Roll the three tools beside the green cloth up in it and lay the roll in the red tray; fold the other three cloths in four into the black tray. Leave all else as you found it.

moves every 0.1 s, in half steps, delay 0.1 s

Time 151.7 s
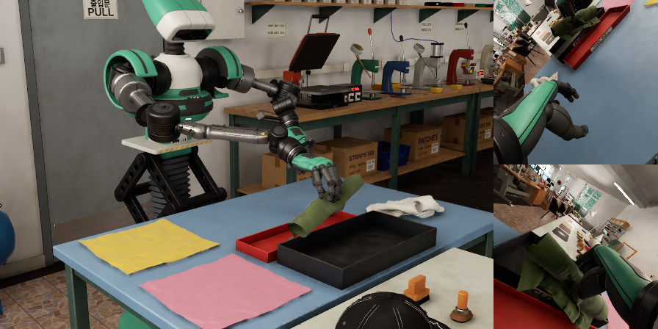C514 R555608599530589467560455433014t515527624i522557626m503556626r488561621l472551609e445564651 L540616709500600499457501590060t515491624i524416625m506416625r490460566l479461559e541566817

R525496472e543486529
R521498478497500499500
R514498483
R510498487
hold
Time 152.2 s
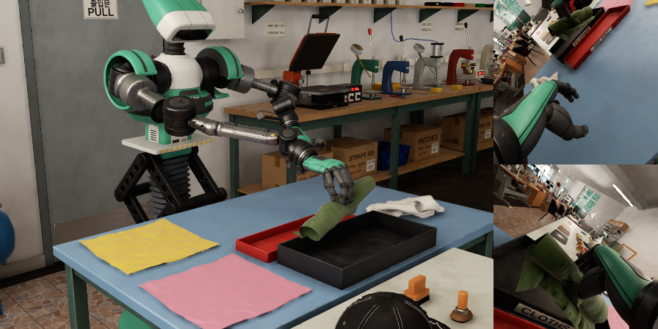C514 R561607593531589465559454434014t515527624i522557626m503556626r488561621l472551609e454562658 L540616709500600499457501590060t515491624i524416625m506416625r490460566l479461559e541566817

hold
R500498500
hold
hold
hold
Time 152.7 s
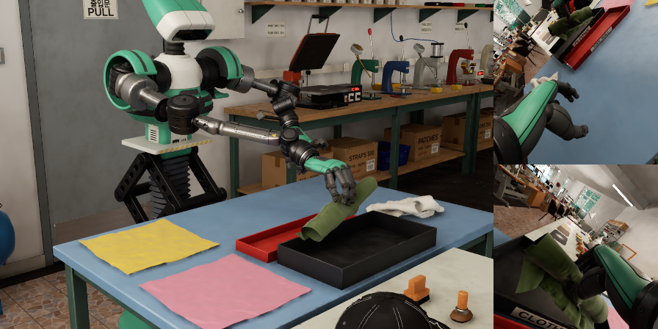C514 R561607592531588465559453434014t515527624i522557626m503556626r488561621l472551609e455561659 L540615709500600499457501590060t515491624i524416625m506416625r490460566l479461559e541566817

hold
hold
R499498498497502497500
R500498496492502492500
R503500492489500490500
R502500490489500490500
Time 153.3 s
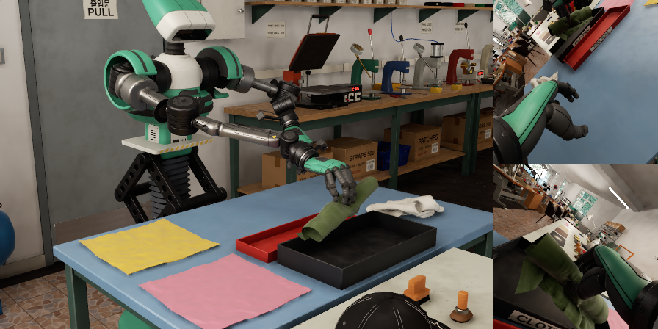C514 R562607591534585461556448436014t515527624i522557626m503556626r488561621l472551609e454563659 L540615709500600499457501590060t515491624i524416625m506416625r490460566l479461559e541566817

R503500492489500490500
R502500495490500491500
R501500497
hold
hold
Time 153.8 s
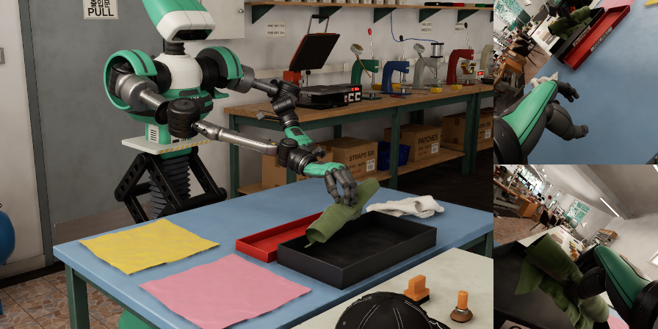C514 R562607590539581456554441439014t515527624i522557626m503556626r488561621l472551609e455564660 L540615709500600499457501590060t515491624i524416625m506416625r490460566l479461559e541566817

hold
hold
hold
R501496502
hold
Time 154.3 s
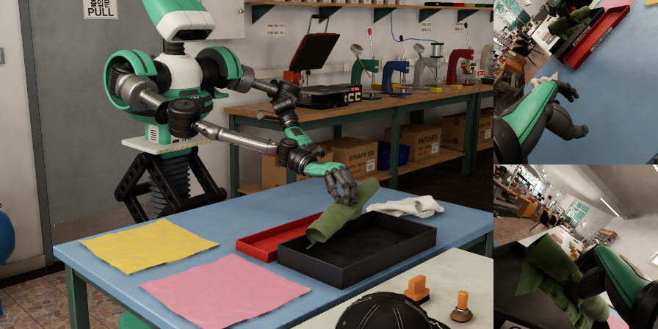C514 R562607590539581456554441439014t515527624i522557626m503556626r488561621l472551609e455564660 L540615709500600499457501590060t515491624i524416625m506416625r490460566l479461559e541566817

hold
hold
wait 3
R498500501 L500502500e496510502
R498502501e499514503 Le496516500
R499504498e499518503 L498504501
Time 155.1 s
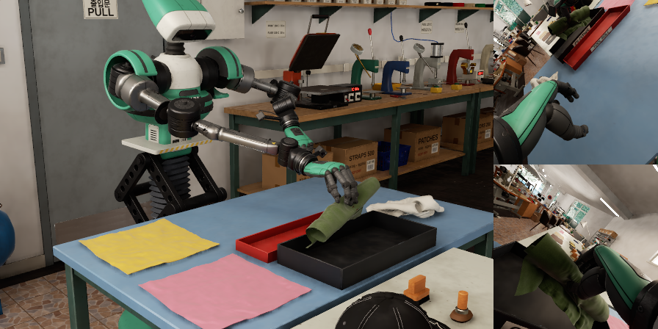C514 R562607590539581456554441440014t515527624i522557626m503556626r488561621l472551609e455565660 L540616709500600499457501590060t515491624i524416625m506416625r490460566l479461559e541567817

R499506498e499518503 L499504503
R500504500e498516501 L501506502e496516502
R501504502e497516499 L500504500e496520500
R499506503e497516499 L498508501e497520499
R498506501e497518499 L500508500e497518499
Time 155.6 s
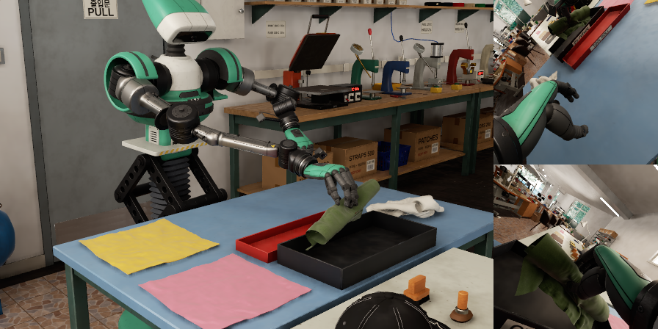C514 R563609590539581456554441439014t515527624i522557626m503556626r488561621l472551609e454569660 L540617709500600499457501590060t515491624i524416625m506416625r490460566l479461559e540571817

R500504500e497518499 L500508500e497518499
R500508500e500520500 L500508500e499518498
R500510500e497522499 L498510501e499518498
R500508500e497520499 L500510500e497518499
R498508501e497522499 L500510500e497520499
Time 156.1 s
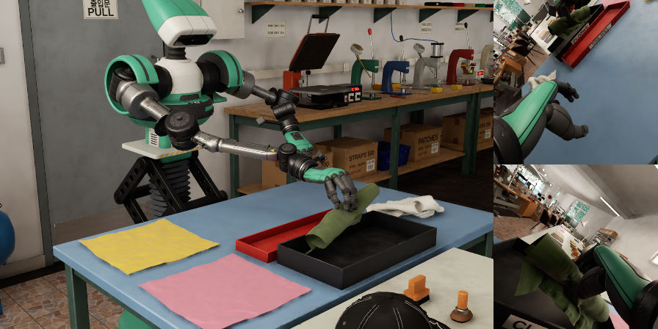C514 R563612590539581456554441439014t515527624i522557626m503556626r488561621l472551609e454574660 L540620709500600500457500590060t515491624i524416625m506416625r490460566l479461559e539576817

R498508501e498522501 L500508500e497518499
R498510501e498522501 L498510501e498518501
R500508500e500522500 L498508501e500518500
R500508500e500520500 L498510501e499518498
R500508500e500520500 L500510500e499518498
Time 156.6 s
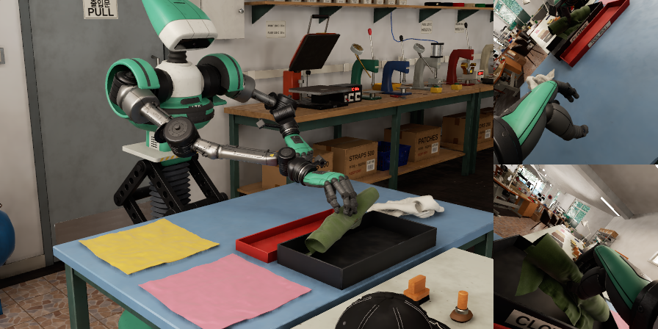C514 R562614590539581456554441439014t515527624i522557626m503556626r488561621l472551609e453580660 L540623709500600499457501590060t515491624i524416625m506416625r490460566l479461559e539581817

R500508500e500520500 L500510500e497518499
R498508501e501520502 L498508501e497518499
R498506501e499520503 L500506500e497516499
R500504500e501518502 L500506500e497514499
R498508501500502500500e501516502 L501508502e497516499
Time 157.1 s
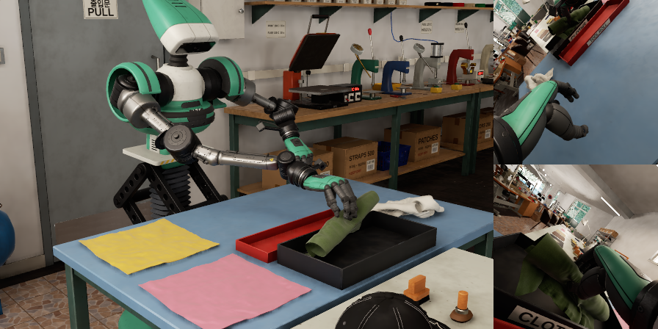C514 R562616590539581456554441440014t515527624i522557626m503556626r488561621l472551609e453585661 L540625709500600499457501590060t515491624i524416625m506416625r490460566l479461559e538585817

R498506501e501516502 L500506500e497514499
R500504500e502514504 L498506501e497512499
Re502512504 Le497512499
R500500500 L501504502
hold
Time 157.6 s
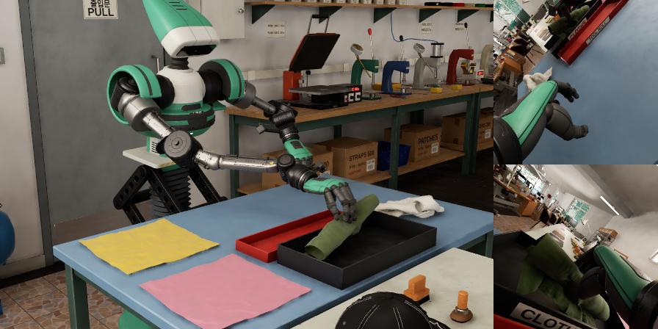C514 R562618590539581456553441439014t515527624i522557626m503556626r488561621l472551609e453588661 L540627709500600499457500590060t515491624i524416625m506416625r490460566l479461559e538588817

R498500501e501508508 Le496510500
Re504510509 L498500501
hold
hold
hold
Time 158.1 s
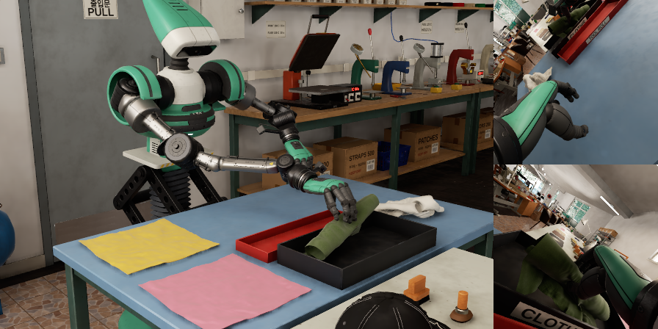C514 R562618590539581456553441439014t515527624i522557626m503556626r488561621l472551609e454589662 L540627709500600499457500590060t515491624i524416625m506416625r490460566l479461559e537589817

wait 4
R499498503
R494500507
R491500510
R491498510500498500500
R491498509503498501500
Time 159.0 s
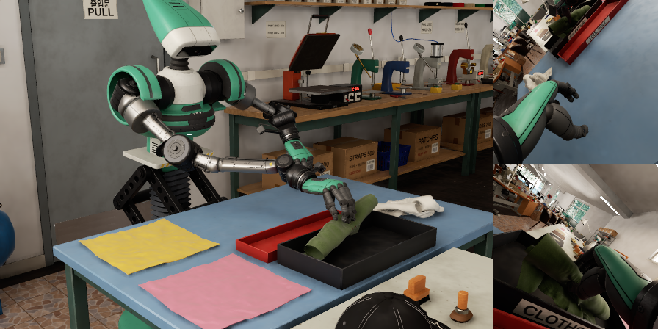C514 R561619591539581456553441439014t515527624i522557626m503556626r488561621l472551609e452592662 L540627709500600499457501590060t515491624i524416625m506416625r490460566l479461559e537589816

R491498509
R491500510
R491500510
R493498510501500502500
R493500510
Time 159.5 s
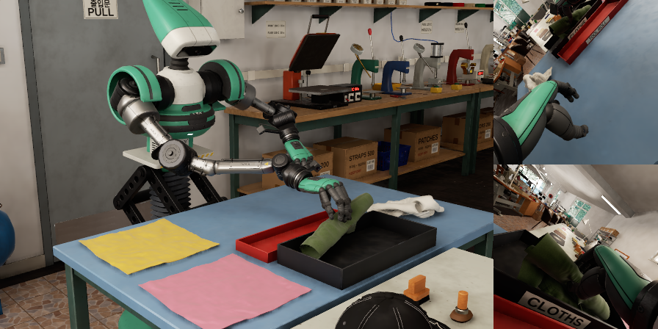C514 R559619593539582457554442439014t515527624i522557626m503556626r488561621l472551609e448595662 L540627709500600499457501590060t515491624i524416625m506416625r490460566l479461559e537589816

R491500510
R491500510
R491498509503500501500
R491500509
R492498508
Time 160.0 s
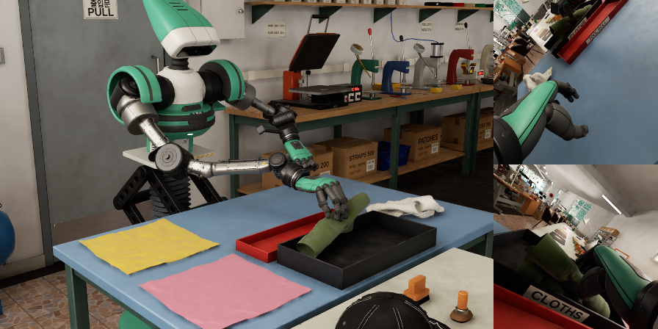C514 R557619596538583458555444438014t515527624i522557626m503556626r488561621l472551609e446597662 L540627709500600499457501590060t515491624i524416625m506416625r490460566l479461559e537589816

R493500510501500502500
R491498510
R491500510
R491498510501500502500
R492498508
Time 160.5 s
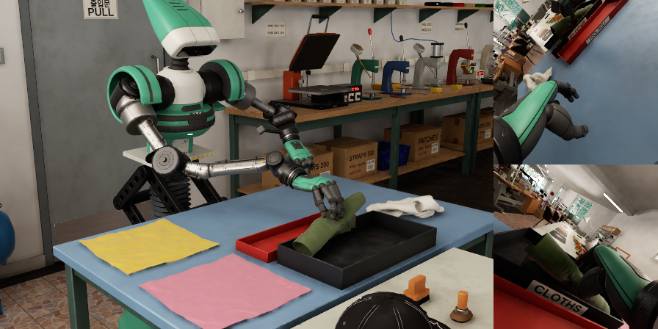C514 R555619598537583459555445438014t515527624i522557626m503556626r488561621l472551609e444600662 L540627709500600499457501590060t515491624i524416625m506416625r490460566l479461559e537589817

R493498510503500501500
R491500510503500501500
R491500509
R491500509501500502500i499492498e489502494
R491500510r500500501e489500490
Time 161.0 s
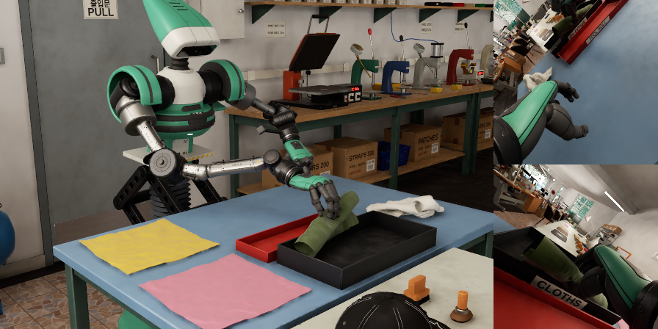C514 R553620600536584460556446437013t513527624i521555625m503556626r488562621l472551609e441601662 L540627709500600499457500590060t515491624i524416625m506416625r490460566l479461559e537589817

R491500510503500503500m501494497
R491502509t503514497m501493498r500499500l500499500
R491502510r500498499
R491502510503502501500r500497499
R501500497500500500500t503510498i500495498r500498499
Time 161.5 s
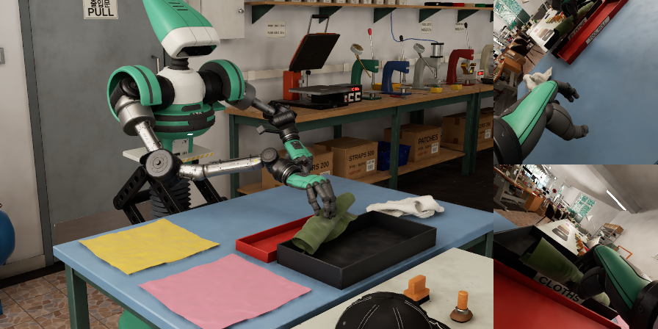C514 R551619603535585461557447437013t513527625i521554626m504557627r487563622l472551610e439602661 L540627709500600499457501590060t515491624i524416625m506416625r490460566l479461559e537589816

R504500494501500502500
Rt502511498m500494498l500499500
hold
hold
hold
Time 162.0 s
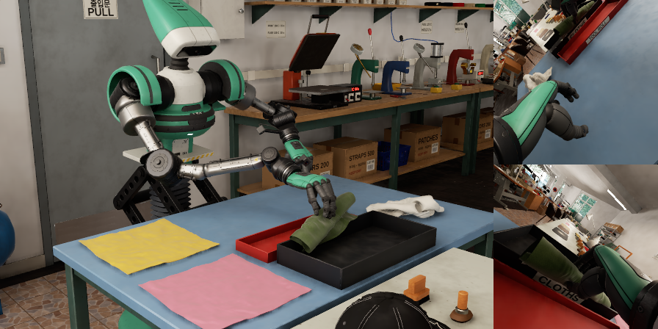C514 R552619602534586461557448436013t514526625i522554625m504556627r487562621l472549609e440601661 L540627709500600499457501590060t515491624i524416625m506416625r490460566l479461559e537589817

R502500499
R502498499501500502500i499495499
R501498502497500503500
R501496502495500504500
R501496502495502504500t502513497i499493498m501493497
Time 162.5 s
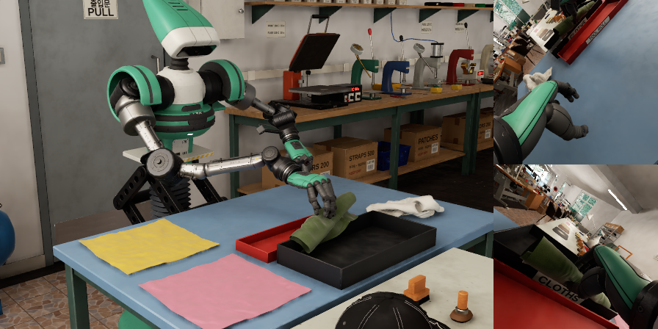C514 R552619602532586460558448437014t514526625i521555626m504556627r487561621l472549609e440601661 L540627709500600499457501590060t515491624i524416625m506416625r490460566l479461559e537589816

R500494500495502504500t502515497
R500494500495500504500t502516496i499492497
R500494500495500504500t502517496i500491497m500493497
R500496500496502506500
R501496502496502506500
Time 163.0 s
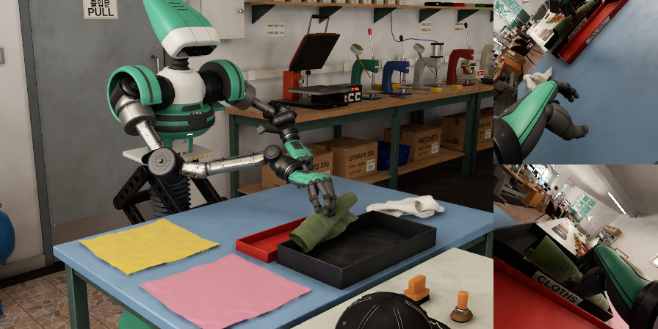C514 R552618602529585456560448439013t515526625i521554626m504555627r487561621l472549609e442600661 L540627709500600499457501590060t515491624i524416625m506416625r490460566l479461559e537589816

hold
R501496502497500503500
R500496500495502504500
hold
R501496502497502503500
